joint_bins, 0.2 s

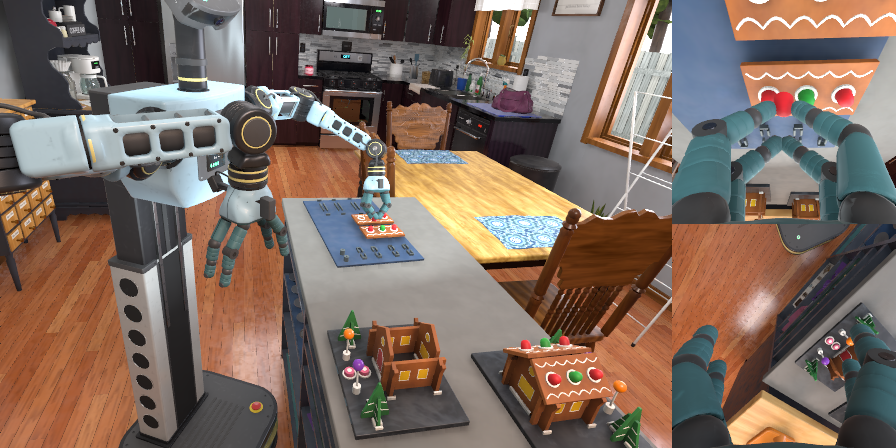R joints -14 102 29 134 -71 93 160, 331 -289 290, 0 0 -100, 36 93 0, 112, tips 19 -66 131, 19 66 131, -19 66 131, -19 -66 131. L joints 38 87 -60 92 -75 58 27, 429 445 84, 17 -30 -94, 87 50 0, 11, tips 19 13 130, 19 -14 130, -19 -7 130, -19 4 129. Torso joints 779. Base. Camera 611 -831 653, -22 87 -43, 96 28 8

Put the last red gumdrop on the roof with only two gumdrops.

128 128 128 128 128 128 128 255 128 128 128 128 128 128 128 128 128 128 128 128 119 143 120 125 150 115 105 0 128 128 128 128 128 128 128 128 128 128 128 128 128 128 128 128
